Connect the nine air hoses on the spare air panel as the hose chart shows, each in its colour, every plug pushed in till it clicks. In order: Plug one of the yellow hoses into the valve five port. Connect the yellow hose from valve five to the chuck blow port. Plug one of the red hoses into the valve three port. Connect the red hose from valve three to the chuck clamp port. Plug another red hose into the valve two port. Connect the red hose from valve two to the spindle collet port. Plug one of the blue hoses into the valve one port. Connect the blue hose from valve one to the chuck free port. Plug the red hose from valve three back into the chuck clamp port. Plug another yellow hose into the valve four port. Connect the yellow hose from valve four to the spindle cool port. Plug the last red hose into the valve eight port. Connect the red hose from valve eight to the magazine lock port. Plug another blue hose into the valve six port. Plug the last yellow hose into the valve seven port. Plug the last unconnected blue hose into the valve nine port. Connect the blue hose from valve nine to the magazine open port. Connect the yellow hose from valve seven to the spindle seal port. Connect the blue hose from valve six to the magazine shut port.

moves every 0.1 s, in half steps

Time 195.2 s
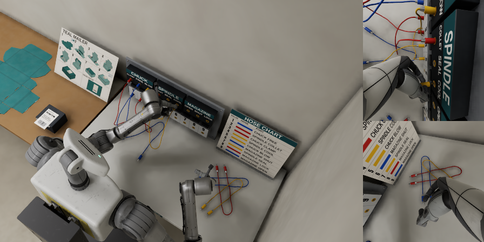C557 R554897425465559573575564485012t516531622i518571624m507547580r489543572e538891314 L519882512589542518545412484001t518463622i519439623m507452568r489453560e426885456

L504498507t499486495
L502498507t499486495
Lt499483493i503516491
Lt499480492i504519489
Lt500477490i504522486
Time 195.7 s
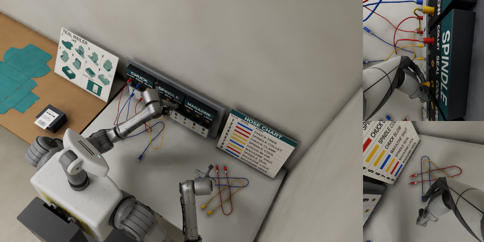C557 R554897425465559573575564485012t516531623i518571624m507547580r489543572e538891314 L520882512589542518545412484001t518463622i520440623m507452568r489453560e426884456

L499498502t500474488i503524484
Lt501471486i505526482
Lt501470485i505526481
L499500504t501470485
L500500506t501470485
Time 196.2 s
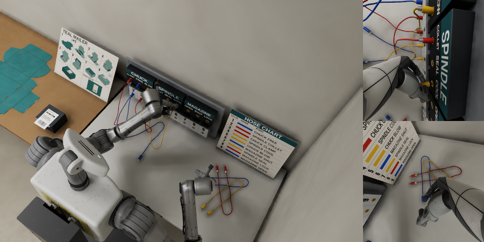C557 R554897425465559573575564485012t516531622i518571624m507547580r489543572e538891314 L520881513589542518545412484000t518463622i520440623m507452568r489453560e427884456

L504500509t501470485
L505500512t500470485
L503498511t500470485
L506500516t500470485
L507500519t500470485
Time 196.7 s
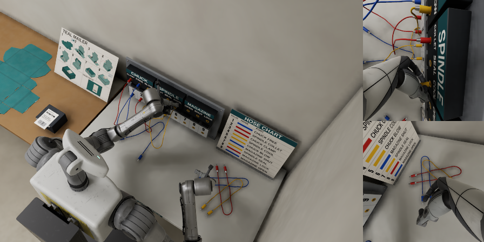C557 R554897425465559573575564485012t516531622i518571624m507547580r489543572e538891314 L521881514589542518545412484001t518463621i520440622m507452568r489453560e427883457

L507500519t503470486
L508500517t503470486
L508500517t503470486i505526482
L507500519t503470486
Lt504470486
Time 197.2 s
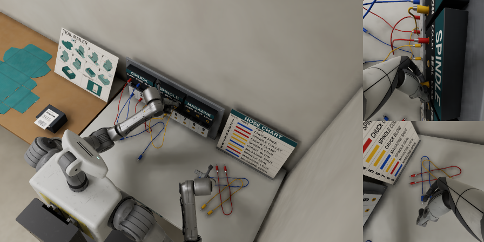C557 R554897425465559573575564485012t516531622i518571624m507547580r489543572e538891314 L521881515589542518545412484001t518463621i520440622m507452568r489453560e428882458

L508500517t504470486
Lt504470485
Lt504470485
R503502503499498498500 L507500512500500500500t502481493i503517491
R515508506497496489500 L504500507t500497499i500503499
R530516512496492478500 L501500504t500501500i499500500e498496508
